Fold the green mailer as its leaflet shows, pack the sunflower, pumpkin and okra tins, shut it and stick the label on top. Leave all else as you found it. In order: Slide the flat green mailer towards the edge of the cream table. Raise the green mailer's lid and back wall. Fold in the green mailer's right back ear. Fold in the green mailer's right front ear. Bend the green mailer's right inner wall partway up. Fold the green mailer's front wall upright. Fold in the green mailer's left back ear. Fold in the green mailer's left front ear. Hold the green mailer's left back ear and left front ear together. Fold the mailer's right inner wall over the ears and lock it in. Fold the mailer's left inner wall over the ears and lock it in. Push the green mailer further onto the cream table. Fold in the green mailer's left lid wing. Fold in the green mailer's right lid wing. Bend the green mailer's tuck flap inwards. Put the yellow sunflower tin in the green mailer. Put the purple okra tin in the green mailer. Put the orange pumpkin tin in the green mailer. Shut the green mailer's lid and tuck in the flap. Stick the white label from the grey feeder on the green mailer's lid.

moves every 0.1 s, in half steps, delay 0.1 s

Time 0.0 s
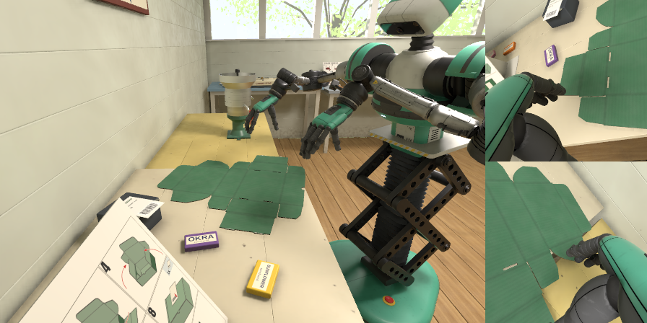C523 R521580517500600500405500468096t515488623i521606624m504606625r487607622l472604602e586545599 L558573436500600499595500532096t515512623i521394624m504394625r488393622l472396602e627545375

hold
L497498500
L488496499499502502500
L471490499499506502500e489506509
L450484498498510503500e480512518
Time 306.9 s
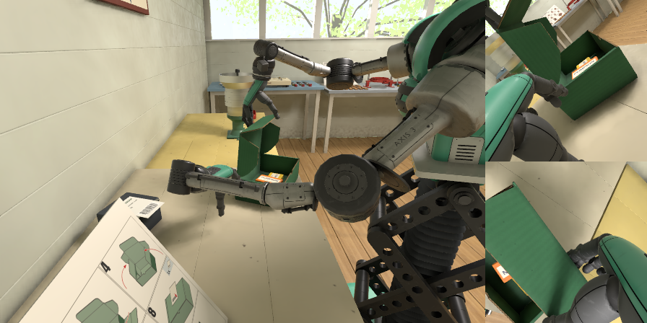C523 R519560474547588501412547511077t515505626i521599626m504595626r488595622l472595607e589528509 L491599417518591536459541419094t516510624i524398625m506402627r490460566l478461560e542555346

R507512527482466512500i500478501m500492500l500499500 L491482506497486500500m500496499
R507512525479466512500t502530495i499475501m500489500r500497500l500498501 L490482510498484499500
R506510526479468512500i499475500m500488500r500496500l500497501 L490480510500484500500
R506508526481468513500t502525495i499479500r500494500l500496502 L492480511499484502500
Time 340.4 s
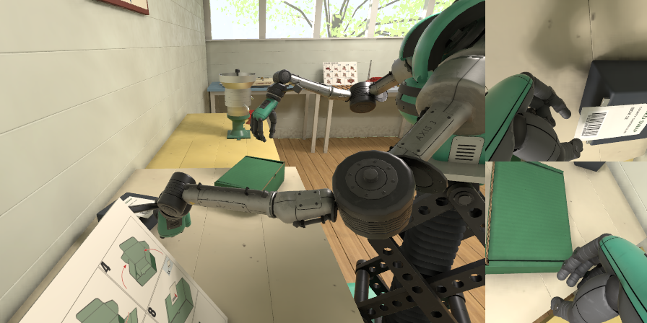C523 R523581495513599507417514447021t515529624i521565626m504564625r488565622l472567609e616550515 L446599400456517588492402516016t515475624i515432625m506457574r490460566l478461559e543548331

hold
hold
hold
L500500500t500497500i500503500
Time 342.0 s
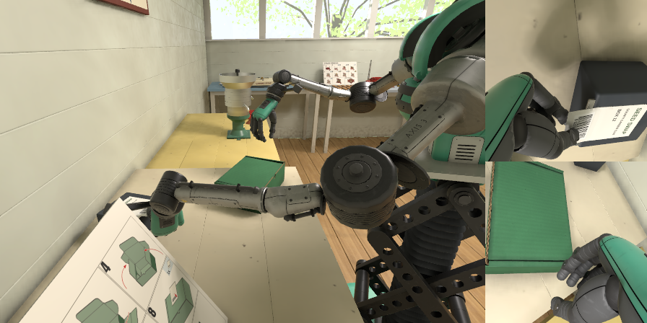C523 R523581495512599507417514447021t515529624i521565626m504564625r488565622l472567609e616550515 L442599401455517588492402516000t515462625i517448626m506457574r490460566l478461559e541548335

Lt500495498i501507498r500500499
Lt501491496i502511496m501500497r500500497l501500497
Lt501487496i502512496
Lm500500497r500500497
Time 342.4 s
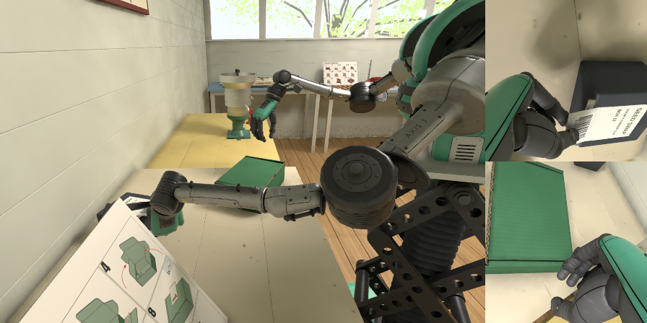C523 R523581495513599507417514447021t515529624i521565626m504564625r488565622l472567609e616550515 L442599401455518588492402516000t515462624i517450625m506457573r490460565l479461559e541548335

Lm500500497r500500497l501500498
Lm500500497l501500498
Lt501489496m500500497r500500497l500500498
Lm500500497r500500497l500500498
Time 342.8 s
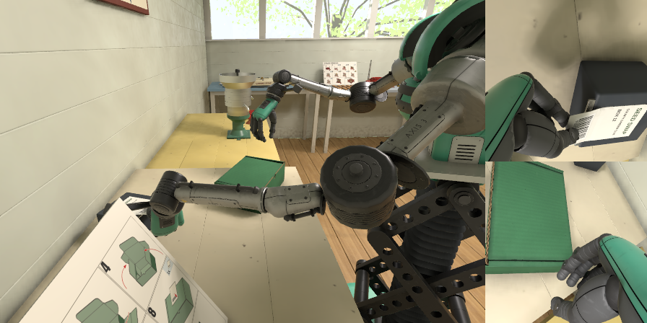C523 R523581495513599507417514447021t515529624i521565626m504564625r488565622l472567609e616550515 L442599401455518588492402516000t515461624i517451625m506457569r490460561l479461555e541548335

Lm500500497l500500498
Lt501488496m500500497r500499498l500499498
L500496500
L506476499t501490497i502508497m500499498r500499498l500499499
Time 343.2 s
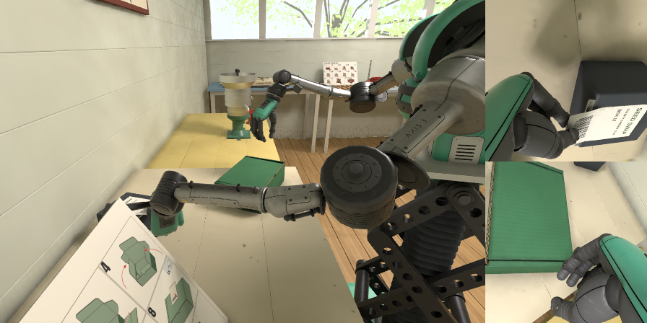C523 R523581495513599507417514447021t515529624i521565626m504564625r488565622l472567609e616550515 L442599401455518588492402516000t515462624i517451625m506457565r491460558l479460553e541548335

L512450497i501508497r499499499l500499499
L519424494t500491497i501506498m500499499r499499499
L527408497m500499499r499499499l500499499e509464447
L542422513501502498500t501491497i501505498r500499499e511466451
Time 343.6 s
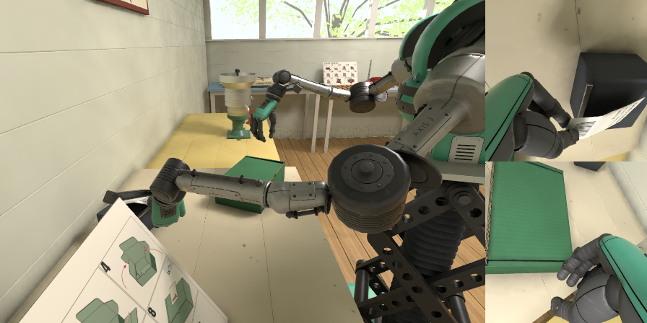C523 R523581495513599507417514447021t515529624i521565626m504564625r488565622l472567609e616550515 L444590400455518587492402516000t515462625i517452625m506456563r490459557l478459552e542546329

L560446533500504497500i501506498r500498499
L575474554499506494500
L584490565499506494500r500499500
L590500570499506494500m500500501
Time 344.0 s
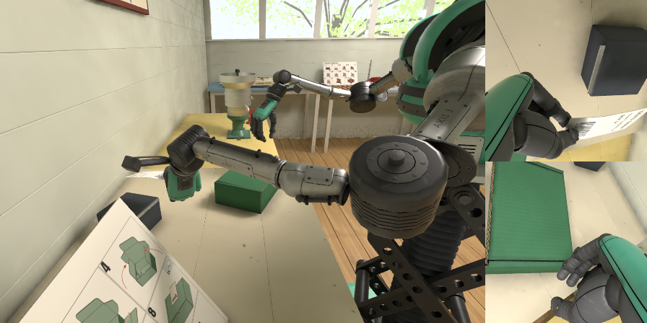C523 R523581495513599507417514447021t515529624i521565626m504564625r488565622l472567609e616550515 L456578406457519588490402517000t515462624i517451625m506455562r490457556l478458551e544540321

L590498570498504496500
L592498571497504493500
L592498574497506493500e512544524
L592500574497508493500e539598555
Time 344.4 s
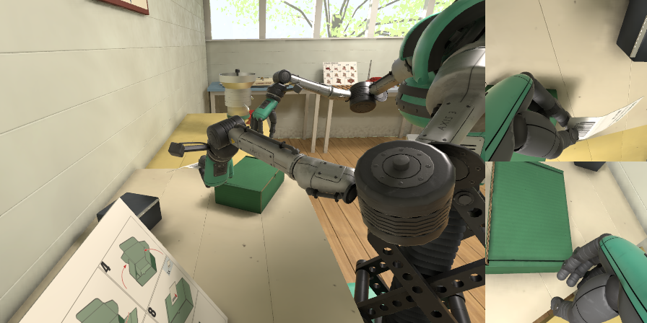C523 R523581495513599507417514447021t515529624i521565626m504564625r488565622l472567609e616550515 L476578421460522589487403518000t515462624i517451625m506455563r490457556l478458551e546542320

L589502572499506494500e561624583
L587500568499504494500e570614595
L588500569497504493500e567590598
L590500570497504493500e566570597
